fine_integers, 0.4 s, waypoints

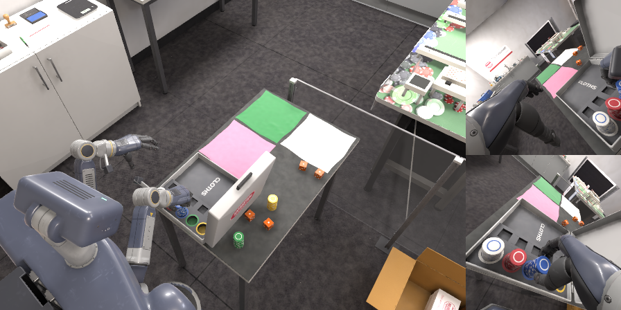R 387 166 91, 0 1 -100, 100 -7 0, 32, tips 14 23 124, 24 69 125, 6 69 125, -10 43 56, -22 41 51. L 407 361 202, 33 -9 -94, -91 24 -34, 96, tips 15 12 123, 21 -106 124, 4 -106 125, -13 -107 122, -28 -104 102. Base. Camera 37 -444 1284, 44 41 -80, 66 -75 -2
38656,16569,9083,-22935,-21330,-70,3156,1438,2261,12440,2392,6889,12537,573,6944,12526,-990,4329,5606,-2193,4146,5074,40724,36096,20193,-17667,23018,-4096,9600,1503,1200,12308,2110,-10568,12423,401,-10621,12529,-1255,-10690,12154,-2815,-10437,10222,0,0,0

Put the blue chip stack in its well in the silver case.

38578,16575,8425,-22879,-21278,-113,1685,1574,4385,11917,2251,5894,12251,593,5902,12175,-1012,4270,5584,-2146,4153,5105,40719,36081,20200,-17665,23017,-4093,9600,1503,1200,12308,2110,-10568,12423,401,-10621,12529,-1255,-10690,12154,-2815,-10437,10222,8,-10,2
